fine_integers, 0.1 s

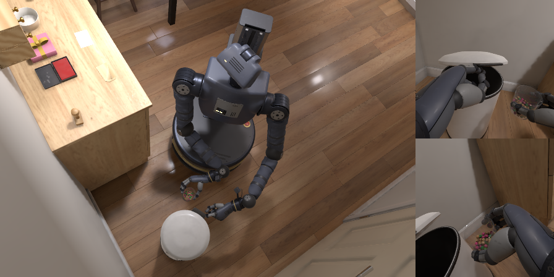R 479 -68 374, 84 -24 -49, -22 -97 10, 56, tips 15 9 124, 21 80 125, 4 81 125, -12 79 122, -27 76 109. L 531 42 405, -12 -77 -63, -92 33 -22, 0, tips 33 -79 94, 28 -110 121, 5 -40 64, -10 -38 59, -22 -38 54. Camera 867 -145 2071, -40 6 -92, -21 97 15
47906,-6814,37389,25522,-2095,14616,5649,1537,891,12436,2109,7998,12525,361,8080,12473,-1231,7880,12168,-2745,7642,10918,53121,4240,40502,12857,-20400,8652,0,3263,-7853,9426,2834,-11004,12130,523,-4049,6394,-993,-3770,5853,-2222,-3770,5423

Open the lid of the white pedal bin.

49697,-4944,40461,25334,-326,14309,4155,1588,2777,12235,2100,7018,12418,382,7490,12373,-1235,7611,12076,-2738,7627,10918,55276,3458,45234,12823,-20402,8673,0,3263,-7840,9435,2882,-11051,12093,522,-4051,6385,-996,-3778,5838,-2204,-3763,5424
